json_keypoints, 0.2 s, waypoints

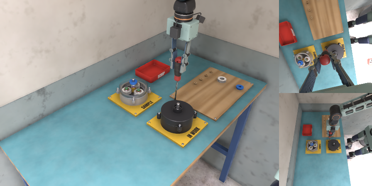R 549 33 1100, 1 0 -100, -100 -1 -1, 32. Base. Camera 83 720 1583, 56 -57 -60, -72 -70 -1
{"arm": {"points": [548.0, 32.9, 1219.6, 574.6, 33.1, 1099.8, 523.0, 32.6, 1099.4]}, "base": [0.0, 0.0, 0.000]}

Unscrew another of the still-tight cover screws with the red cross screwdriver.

{"arm": {"points": [546.7, 31.9, 1219.6, 556.3, 26.8, 1099.7, 538.4, 36.1, 1099.5]}}
